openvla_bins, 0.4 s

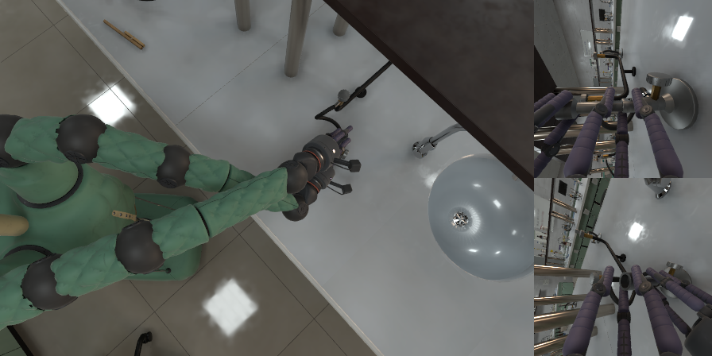R 214 -121 873, 65 -49 58, 41 87 27, 30. L 218 -102 955, 57 -76 31, 35 57 75, 30. Camera 1826, 1 -21 -98

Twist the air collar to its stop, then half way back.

128 128 128 128 128 128 50 127 129 127 128 139 176 50
